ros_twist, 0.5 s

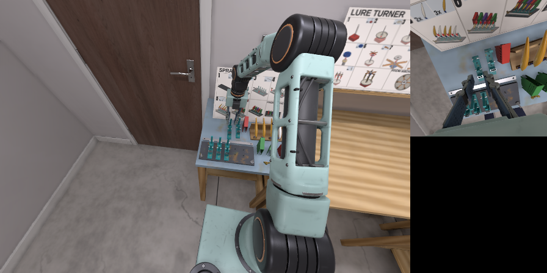R 577 113 106, -1 0 -100, 5 -100 0, 28. Base. Camera -8 149 741, 57 11 -81, 19 -98 0

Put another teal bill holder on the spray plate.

twist: {linear: {x: 0.005, y: -0.001, z: -0.008}, angular: {x: 0.00, y: 0.00, z: 0.00}}
gripper: {position: 0.028}
cmd_vel: {linear: {x: 0.000, y: 0.000}, angular: {z: 0.000}}
